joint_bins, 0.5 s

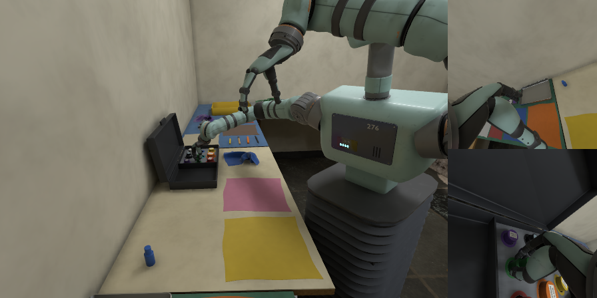R joints -19 76 18 92 65 -84 106, 333 -694 39, 0 0 -100, 18 -98 0, 15, tips 12 24 105, 18 50 106, 3 53 105. L joints 134 37 -71 83 128 -118 115, 497 -38 448, 0 0 -100, -100 0 0, 81, tips 13 10 103, 18 -89 104, 3 -90 105. Torso joints 187. Base. Camera 836 326 548, -51 -77 -38, -82 56 -4

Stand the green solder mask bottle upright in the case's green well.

128 128 128 128 128 128 128 92 128 115 130 128 140 129 128 138 129 128 128 128 128 128 128 128 255 128 128 128 128 128 128 128 128 128 128 128 128 128
